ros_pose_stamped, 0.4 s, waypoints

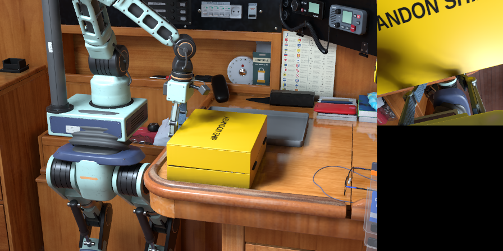R -94 -267 84, 0 10 -100, -100 0 0, 80. Base. Camera -1704 -760 720, 91 26 -34, 27 -96 -1
pose: {position: {x: -0.0935, y: -0.2669, z: 0.0841}, orientation: {x: -0.708, y: 0.705, z: 0.034, w: 0.034}}
gripper: {position: 0.0797}
base: {forward: 0.0000, left: 0.0000, turn_left: 0.000}

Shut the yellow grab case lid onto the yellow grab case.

pose: {position: {x: -0.0978, y: -0.2667, z: 0.0741}, orientation: {x: -0.708, y: 0.704, z: 0.040, w: 0.041}}
gripper: {position: 0.0700}
base: {forward: 0.0002, left: 0.0000, turn_left: 0.000}
